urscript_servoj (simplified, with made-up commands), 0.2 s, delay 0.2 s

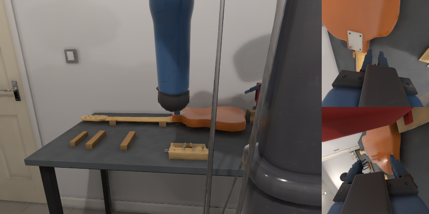R joints 17 19 75 60 -89 5, 596 -173 154, 30 82 -50, -18 -46 -87, 81. L joints -1 10 97 -1 -94 -89, 546 208 106, 23 1 -97, -97 1 -23, 21. Torso joints 800. Base. Camera -389 195 391, 96 10 -27, 10 -100 -2
right: servoj([0.2991, 0.3277, 1.3038, 1.0481, -1.5590, 0.0852])
right: rq_move(35)
left: servoj([-0.0214, 0.1794, 1.6939, -0.0104, -1.6419, -1.5594])
left: rq_move(198)
set_torso([0.800])
set_base([0.000, 0.000, 0.0000])

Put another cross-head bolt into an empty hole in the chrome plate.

right: servoj([0.2988, 0.3284, 1.3022, 1.0473, -1.5578, 0.0849])
left: servoj([-0.0701, -0.1125, 2.0146, -0.0282, -1.6135, -1.5150])
set_base([0.000, 0.000, 0.0001])
